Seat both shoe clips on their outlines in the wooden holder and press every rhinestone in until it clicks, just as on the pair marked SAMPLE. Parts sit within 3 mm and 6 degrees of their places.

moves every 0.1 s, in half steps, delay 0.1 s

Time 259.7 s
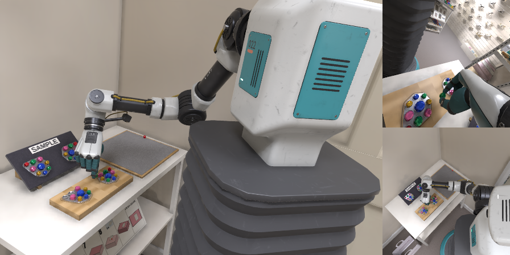C523 R438631441500600499510499400004t516533624i516558625m507545563r490542556l478541551e512573469

R446496430500506500500
R462498449
R478506471501504502500
R489514481501502502500
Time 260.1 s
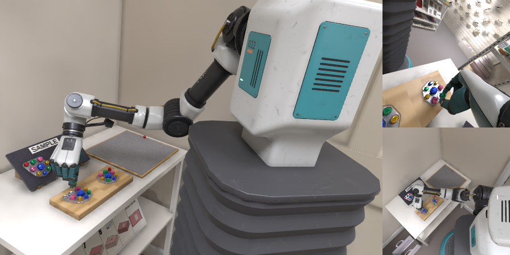C523 R427631428501600500506500400004t516533624i516558625m507545563r490542556l478541551e501577452

R498518490
R500520496
R502512499
R502504499
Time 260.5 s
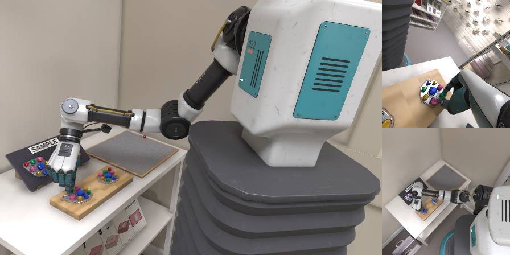C523 R426636426500600500505500400004t516533624i516558625m507545563r490542556l478541551e500577448

hold
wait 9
R504498498
R504502498
R504502498
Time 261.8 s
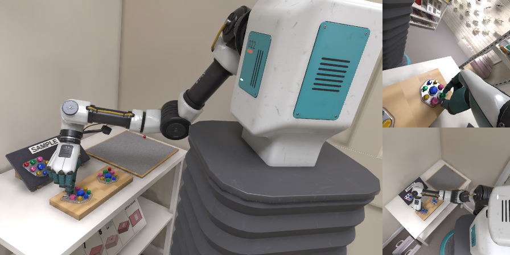C523 R427636426500600500506500400004t516533624i516558625m507545563r490542556l478541551e500577448

R504502498
R502502499
R502502499
hold
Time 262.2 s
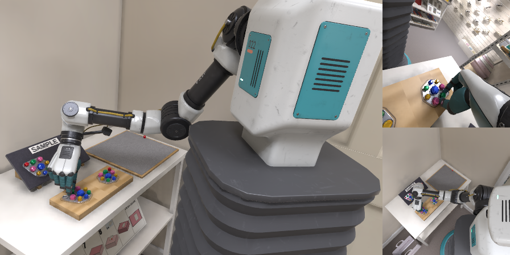C523 R427637426500600500506500400004t516533624i516558625m507545563r490542556l478541551e500577448

R501498497
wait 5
R502498499t500505499i501494498
Rt501500500i500499500
Rt500498500i500502500
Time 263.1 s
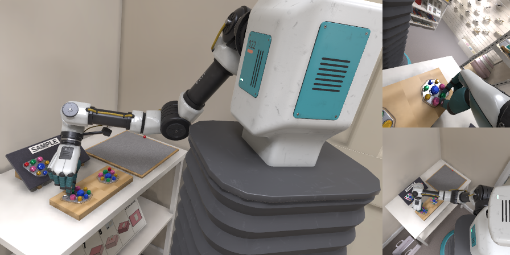C523 R427637426500600500506500400005t515532624i516558625m507545563r490542556l478541551e500577447

Rt500496500i499504500
hold
Rt500498500
Ri500503501
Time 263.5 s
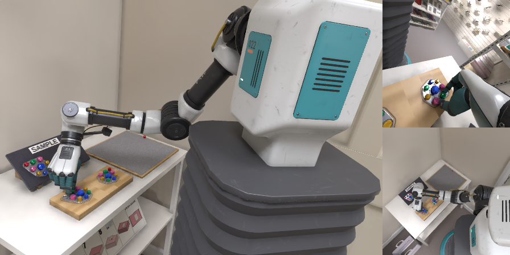C523 R427637426500600500506500400009t515528624i516560625m507545563r490542556l478541551e500577447

hold
R502498499i500504501
R502498499t501500500i499504500
Ri499504500
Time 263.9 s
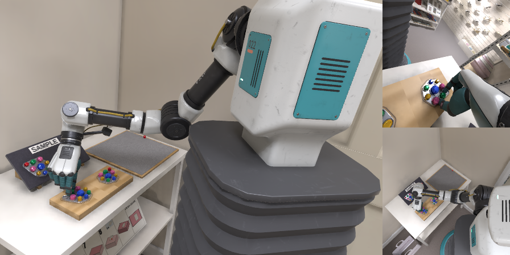C523 R427637427500600500506500400010t515528624i516561625m507545563r490542556l478541551e500577448

R502498499i499504500
hold
hold
hold
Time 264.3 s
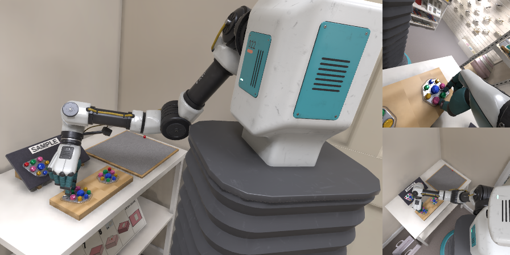C523 R427637427500600500506500400011t515528624i515563625m507545563r490542556l478541551e500577448

Rt500499500m499499511r500498510l501498508
R501488497t500504499i500497499m500499510r500498509
R501470497t500507499i501493499m500500504r500500503l500500503
R503460503500504500500t500509498i501491498m500500497r500500497l500500497
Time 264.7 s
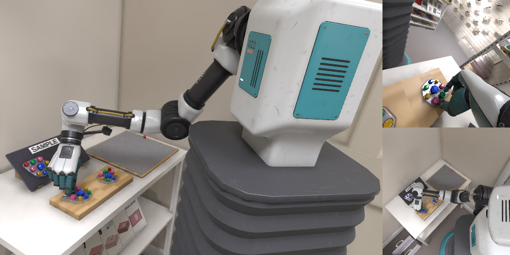C523 R427636427500600500506500400008t515530623i515562625m506543572r490540564l479539558e500577448

R508466514500510500500r500500497l501500497
R512480532500524500500t500494502i499507502m500499503r500500502l500500502
R518490549500540500500r500501504
R526496572500556500500l500500503
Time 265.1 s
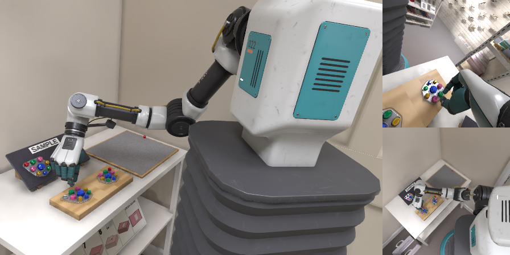C523 R428631431500600500494500400003t515533623i516560625m507543571r490540563l479539557e504577454

R533498586500568500500m500501502r500500502
R536496598500576500500l500500501
R538496602500582500500
R538496602501582502500
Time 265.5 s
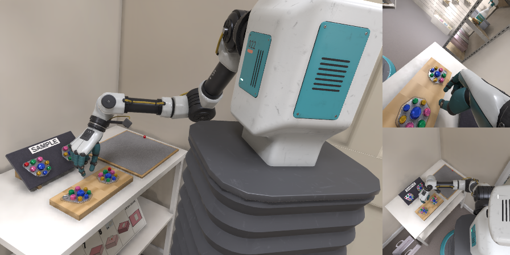C523 R434631449501600500449501414011t515528625i515564626m507543574r490540566l478539559e520571474

R534498594501578502500
R530498590501574502500
R527498582498568501500
R526496576498562501500
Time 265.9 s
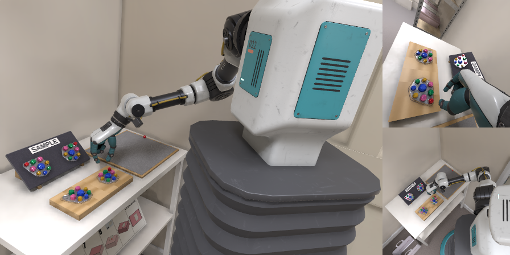C523 R441631468500600500413500451011t515528625i515564626m507544574r490540566l478539559e534556492

R525498574500560500500
R524498572502560499500
R524498572501562502500
R526498572501562502500
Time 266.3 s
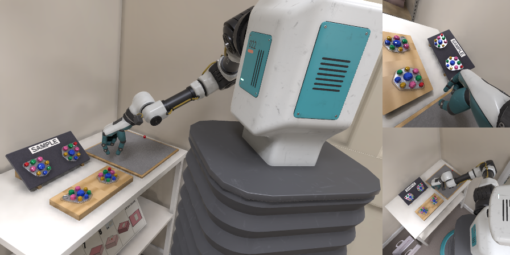C523 R445631483500600500400500491011t515528625i515564626m507544574r490540566l478539559e539546498

R527498573500562500500
R527498584500568500500
R532496593500576500500
R534496603500582500500
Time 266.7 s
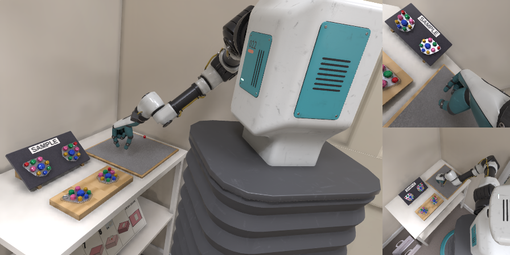C523 R451631500500600500406500534011t515528625i515564626m507544574r490540566l478539559e540538501

R535496605500586500500
R536496607502586499500
R537496606502586499500
R537494604502586499500
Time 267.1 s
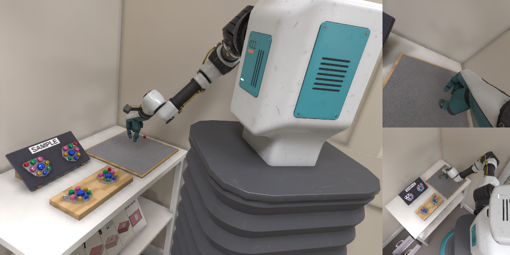C523 R457631518500600500435500576011t515528625i515564626m507544574r490540566l478539559e537533504

R537494604500586500500
R534500594500578500500
R529506579499566498500
R521514552499548498500
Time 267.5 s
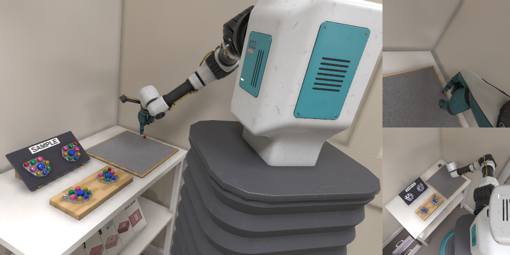C523 R464631542499600500491500600011t515528625i515564626m507544574r490540566l478539559e535537502

R515518533499532498500
R509522516500518500500
R505518506500510500500
R502512499
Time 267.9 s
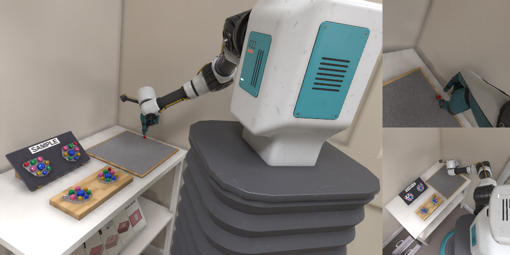C523 R467635549500600500511500599011t515528625i515564626m507544574r490540566l478539559e532548496

hold
hold
hold
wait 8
R498506496
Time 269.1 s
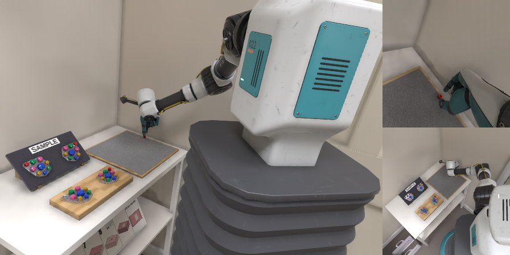C523 R467637549500600500512500599011t515528625i515564626m507544574r490540566l478539559e532551494

R498516495502500499500
R499520494
R500512496
R501504497
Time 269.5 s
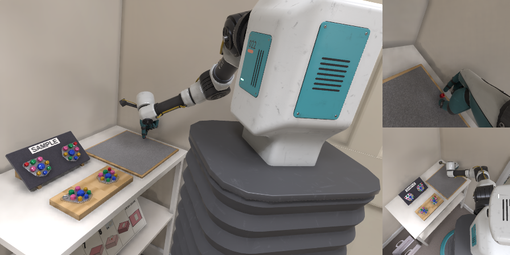C523 R467640548500600500512500599011t515528625i515564626m507544574r490540566l478539559e531555492

hold
hold
Rt500506500i501493500
hold
Rt500506500i501493500
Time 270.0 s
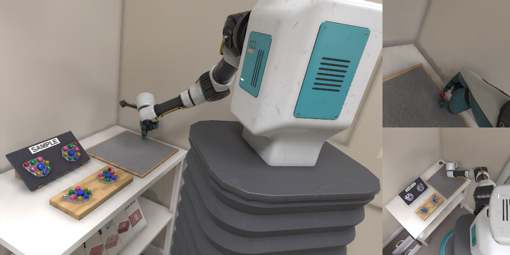C523 R467641549500600500512500599006t515531625i516561626m507544574r490540566l478539559e530556491

Rt500506500i501493500
Rt500502499i500496499
Rt500506498i501492497m500500499r500500499
Rt501510496i502488495m500500497r500500497l501500497
